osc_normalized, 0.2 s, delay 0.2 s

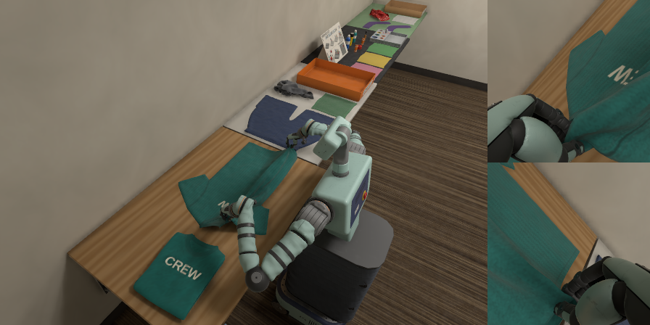R 429 -317 121, 0 0 -100, 100 -1 0, 0, tips 15 38 102, 19 49 105, 6 47 105. L 435 307 120, 0 0 -100, -100 1 0, 0, tips 15 -36 102, 18 -49 105, 5 -47 104. Base. Camera -112 1005 1302, 40 -61 -68, -84 -55 0

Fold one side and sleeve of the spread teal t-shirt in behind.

[-0.014, 0.001, 0.143, 0.000, 0.000, 0.000, 1.00, 0.000, 0.000, 0.000, 0.000, 0.000, 0.000, 0.000, 0.000, 0.000, -0.019, 0.000, 0.143, 0.000, 0.000, 0.000, 1.00, 0.000, 0.000, 0.000, 0.000, 0.000, 0.000, 0.000, 0.000, 0.000, 0.000, 0.000, 0.000]
